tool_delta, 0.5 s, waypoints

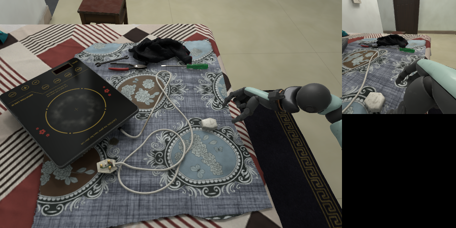R 232 576 461, -60 79 -17, -17 7 98, 36, tips 15 11 125, 24 82 125, 5 43 74, -11 40 66, -27 38 60. Camera 635, 5 79 61, 100 -6 0

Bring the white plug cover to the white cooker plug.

R517498551501500499500i500500500m500500500r500500501l500500500
